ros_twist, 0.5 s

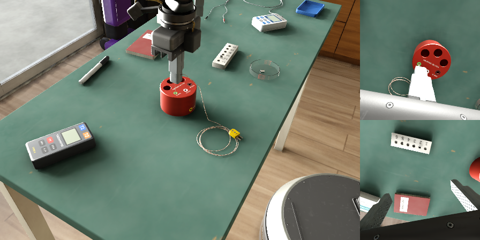R 575 -206 167, 0 0 -100, 0 100 0, 110. L 623 30 99, 0 1 -100, -49 -87 -1, 0. Camera 610 595 493, 0 -74 -68, -100 -2 2

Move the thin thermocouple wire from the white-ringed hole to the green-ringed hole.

right_twist: {linear: {x: 0.000, y: 0.000, z: 0.000}, angular: {x: 0.00, y: 0.00, z: 0.00}}
right_gripper: {position: 0.110}
left_twist: {linear: {x: 0.000, y: -0.001, z: -0.039}, angular: {x: 0.00, y: 0.00, z: 0.00}}
left_gripper: {position: 0.001}
